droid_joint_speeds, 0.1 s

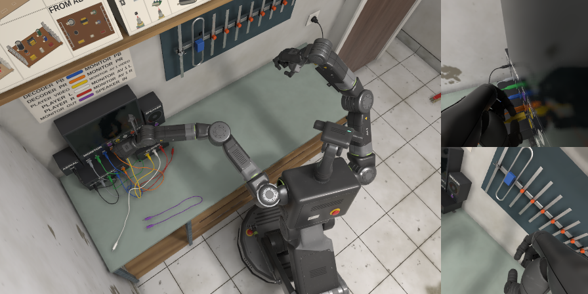R joints 150 -1 -71 45 -83 99 -155, 500 58 529, 0 0 -100, 87 50 0, 8, tips 18 31 106, 18 64 108, 7 43 74, -10 40 66, -22 39 60. L joints 118 19 94 62 -103 -42 41, 504 786 179, 46 19 -87, 38 -92 0, 0, tips 16 -35 106, 19 -56 108, 6 -45 63, -11 -43 56, -22 -42 51. Torso joints 135. Base. Camera -269 607 1604, 41 -17 -89, -27 -96 6

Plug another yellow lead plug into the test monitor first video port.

[0.01, 0.00, 0.00, -0.01, 0.00, 0.00, 0.00, 0.91, 0.000, 0.000, 0.000, 0.000, 0.000, 0.000, 0.000, 0.000, 0.000, 0.000, 0.000, 0.000, 0.000, 0.000, 0.000, 0.09, 0.01, 0.04, 0.00, -0.11, 0.03, -0.01, 1.00, 0.000, 0.000, 0.000, 0.000, 0.000, 0.000, 0.000, 0.000, 0.000, 0.000, 0.000, 0.000, 0.000, 0.000, 0.000, -0.001, 0.000, 0.000, 0.00]
